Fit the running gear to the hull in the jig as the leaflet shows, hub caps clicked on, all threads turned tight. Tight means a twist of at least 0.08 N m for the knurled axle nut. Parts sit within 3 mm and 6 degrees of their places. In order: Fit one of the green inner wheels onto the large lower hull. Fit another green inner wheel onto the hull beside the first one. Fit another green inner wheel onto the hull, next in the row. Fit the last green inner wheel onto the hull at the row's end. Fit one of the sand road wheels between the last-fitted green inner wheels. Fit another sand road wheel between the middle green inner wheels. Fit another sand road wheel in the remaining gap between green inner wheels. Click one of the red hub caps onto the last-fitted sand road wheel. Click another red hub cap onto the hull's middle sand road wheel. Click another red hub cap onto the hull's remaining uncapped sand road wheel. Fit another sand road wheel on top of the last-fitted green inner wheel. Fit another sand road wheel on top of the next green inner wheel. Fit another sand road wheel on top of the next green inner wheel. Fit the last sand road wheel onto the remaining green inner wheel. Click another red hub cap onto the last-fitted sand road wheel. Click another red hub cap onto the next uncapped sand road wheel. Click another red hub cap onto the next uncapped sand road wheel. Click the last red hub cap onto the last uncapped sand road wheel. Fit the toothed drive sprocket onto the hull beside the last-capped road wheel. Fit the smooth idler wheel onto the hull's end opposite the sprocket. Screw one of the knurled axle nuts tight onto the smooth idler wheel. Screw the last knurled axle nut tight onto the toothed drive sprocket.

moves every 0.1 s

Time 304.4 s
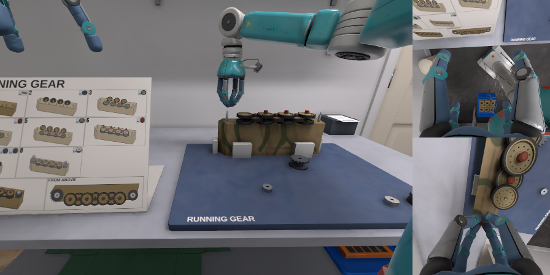C521 R519525388500600500447500415006t500492623i509500623m500511624r489500623e578483344 L451494298500600500573500568126t500573623i573500623m500427623r427500623e415450236 E457521

R528498478499515500500
R519499484499511500500
R512500490499506500500
R506502496499503501500i487501493m499481489r516501491
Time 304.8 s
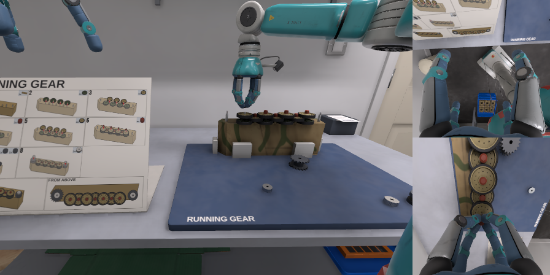C521 R529524379500600499431499428006t500492623i509500623m500511624r489500623e589480340 L451494298500600500573500568126t500573623i573500623m500427623r427500623e415450236 E457521

R502504499i487501493m499481489r516501491
R501503499i487501493m499481489r516501491
R501502499i487501493m499481489r516501491
Ri487501493m499481489r516501491
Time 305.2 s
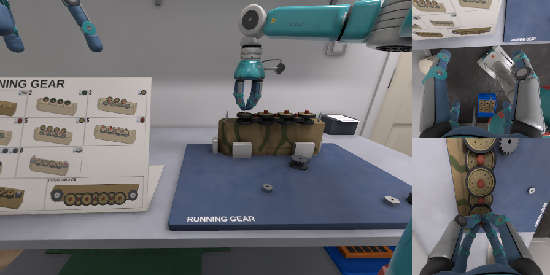C521 R530526379499600499430498428006t500492623i509500623m500511624r489500623e590481339 L451494297500600500573500568126t500573623i573500623m500427623r427500623e415450236 E457521

Ri487501493m498481489r516501491
R500499500i487501493m498481489r516501491
Ri487501493m498481489r516501491
Rt499512493i484501490m498478486r518501489
R500500500t499515491i480501487m498474483r522501486
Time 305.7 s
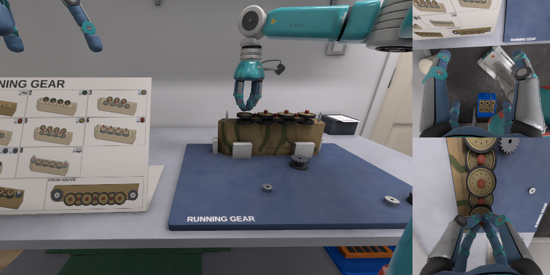C521 R530526379499600499430498428006t500492623i509500623m500511624r489500623e590481339 L451494298500600500573500568126t500573623i573500623m500427623r427500623e415450236 E457521

R500501501t499516491i480501487m498473482r523501485
R501503500i480501487m498473482r523501485
R501503500t499515491i481501488m498474482r523501485
R501503499i481501487m498473482r523501484
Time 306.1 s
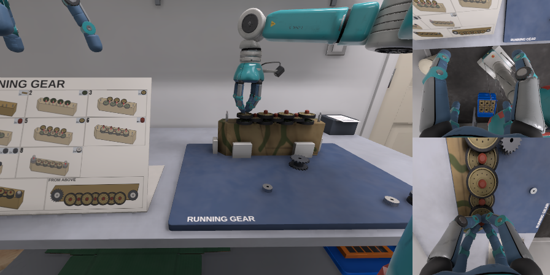C521 R530528380499600499430498428006t500492623i508500622m500511624r489500623e590481339 L451494297500600500573500568126t500573623i573500623m500427623r427500623e415450236 E457521

R501505499t499515491i481501488m498473482r523501485
R501507500t499515491i481501488m498473482r523501485
R501508500t499515491i482501489m498473482r523501485
R501509499t499514491i483501489m498473482r524501485
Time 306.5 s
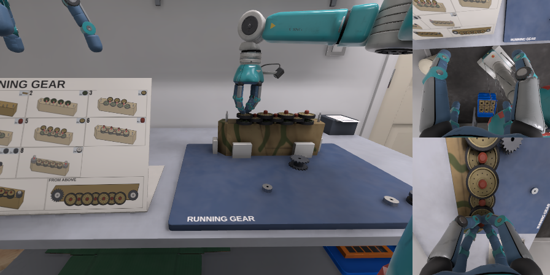C521 R530529380499600499430498428005t500493623i506500621m500511624r488500623e590482340 L451494297500600500573500568126t500573623i573500623m500427623r427500623e415450236 E457521

R501510499t499514491i484502490m498473482r524502484
R501512499t499513492i485502492m497473482r525502484
R501513499t499513492i487502493m497473482r526502483
R500500501500500500500t500514491i483500489m500474483r525500484
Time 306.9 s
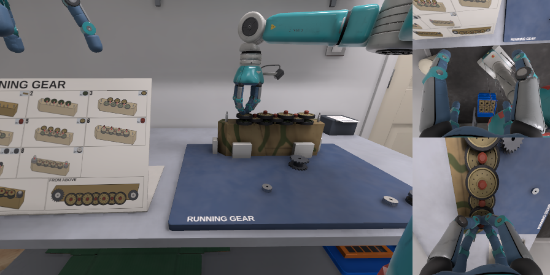C521 R530529380498600500430499428004t500494622i505500620m500511624r487500624e590482340 L451494298500600500573500568126t500573623i573500623m500427623r427500623e415450237 E457521

R500500500499500499500
R500501500
R501501500500500500500
R501501500
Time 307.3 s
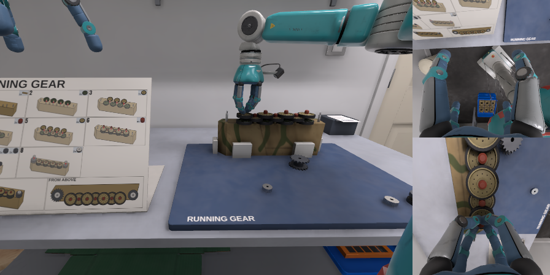C521 R530529380499600499430498428004t500494622i505500620m500511624r487500624e590482339 L451494298500600500573500568126t500573623i573500623m500427623r427500623e415450236 E457521

hold
Rt500511494i487500492m500480488r519500489
R501500499t500504498i495500498m500493497r507500497
R501499499t500499500i501500500m500501500r499500500
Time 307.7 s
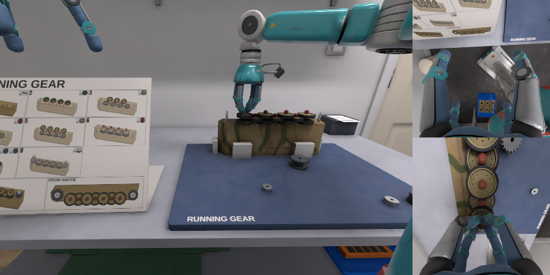C521 R530528380499600499430499428006t500493623i506500621m500512624r486500624e590482339 L451494298500600500573500568126t500573623i573500623m500427623r427500623e415450236 E457521

Rt500498500i502500500m500502500r498500500
R500499500t500497499i503500499m500503499r498500499
R500496499t500496499i504500500m500504499r497500499
R501492499
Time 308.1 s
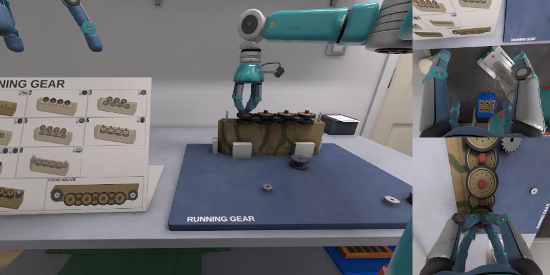C521 R530528379499600499430498428012t500490622i508500620m500515624r483500624e590482339 L451494298500600500573500568126t500573623i573500623m500427623r427500623e415450236 E457521

R501491500t500497501i503500501m500502500r499500500
R500493500t500497501i503500502m500500499r502500500
R500495499i504500502m500499500
Rm500499500
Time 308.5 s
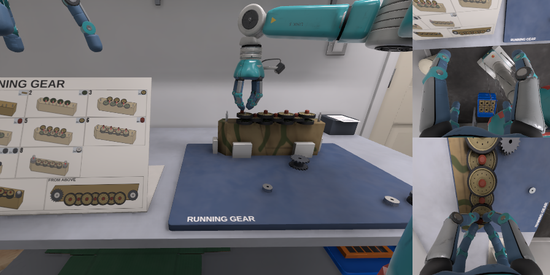C521 R530526380499600499430499428017t500486623i512500622m500516623r483500624e590481339 L451494298500600500573500568126t500573623i573500623m500427623r427500623e415450236 E457521

Rt500499500i503500501
hold
Rt500503501i497500501m500495500r505500500
Rt500504501m500494500r506500500
R501498500t500505500i495500500r506500499
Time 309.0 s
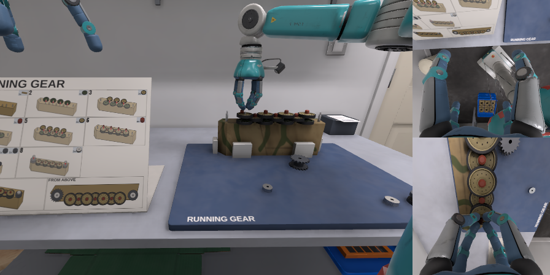C521 R530525379499600499430499428012t500488624i513500624m500513624r487500624e590480339 L451494298500600500573500568126t500573623i573500623m500427623r427500623e415450236 E457521

Rt500506499i494500499m500494499r507500499
R500499499t500506500i494500500m500494500r506500500
R500500499t500505500i495500500m500494500r505500500
R501501499t500505499i494500499m500494499r506500499
